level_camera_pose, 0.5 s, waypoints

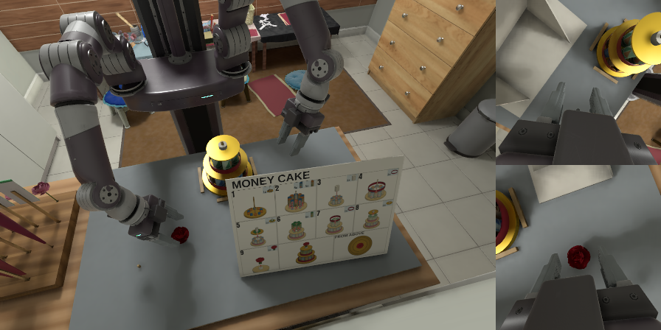R -217 623 244, 45 89 1, 2 0 -100, 64. L 98 508 440, -28 94 -20, -58 0 82, 44. Base. Camera 725, -2 81 59, 100 3 0
R446656311545589501502500400064 L524627360472594480442500582044 B500500500

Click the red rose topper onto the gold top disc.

R445670312545589500502499400064 L525627360472594480442500582044
